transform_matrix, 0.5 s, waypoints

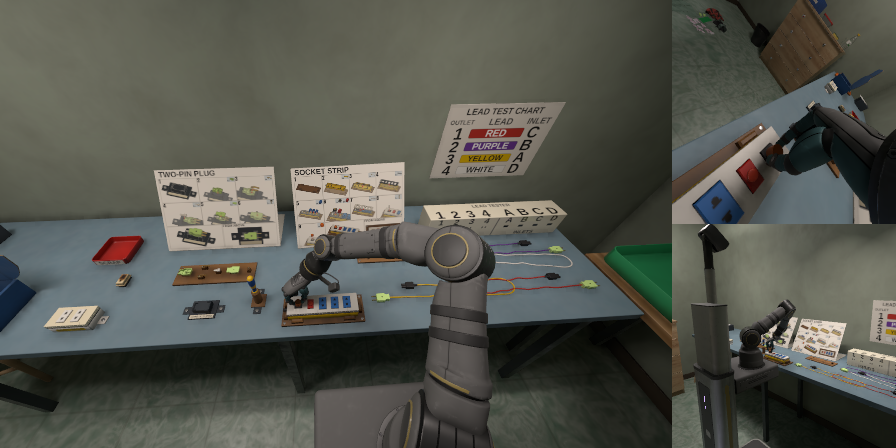R 411 240 64, 0 0 -100, -21 98 0, 6, tips 14 25 105, 14 49 106, 6 38 53. Base. Camera 23 152 725, 73 -5 -68, -7 -100 0
matrix: -0.977 -0.214 0.002 0.411 -0.214 0.977 -0.003 0.240 -0.001 -0.004 -1.000 0.064; gripper: 0.006; thumb: 0.014 0.025 0.105; index: 0.014 0.049 0.106; middle: 0.006 0.038 0.053
base: 0.000 0.000 0.000

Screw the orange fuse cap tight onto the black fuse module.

matrix: -0.690 0.723 -0.003 0.412 0.723 0.690 0.000 0.238 0.002 -0.003 -1.000 0.061; gripper: 0.000; thumb: 0.014 0.035 0.101; index: 0.015 0.041 0.102
